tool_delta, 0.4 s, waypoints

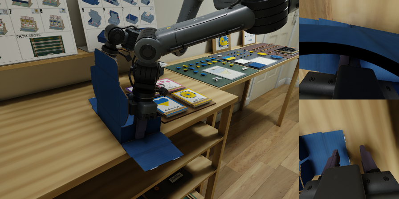R -200 349 871, -31 95 -7, -51 -10 85, 52. L -24 406 577, -10 99 -6, -52 0 85, 7. Base. Camera 423, 1 44 90, 100 -3 0

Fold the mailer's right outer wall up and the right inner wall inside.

R483530552496495499500 L497499505500499500493
